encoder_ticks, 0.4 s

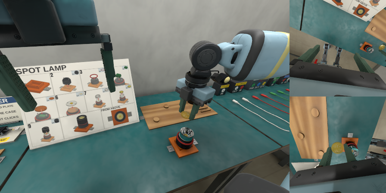R joints -1 117 50 119 113 -87 -46, 438 -331 110, 1 0 -100, -100 -5 -1, 38. L joints 154 6 -71 80 116 -114 85, 431 -12 289, 0 0 -100, 0 -100 0, 110. Torso joints 256. Base. Camera 238 -42 378, 75 -40 -53, -47 -88 0
2040,3376,2617,3403,3330,1054,1530,38,3804,2117,1242,2959,3373,747,3011,110,256,0,0,2048

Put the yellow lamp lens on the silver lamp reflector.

2067,3384,2625,3534,3357,1090,1655,35,3804,2117,1241,2959,3372,747,3011,110,256,0,0,2048
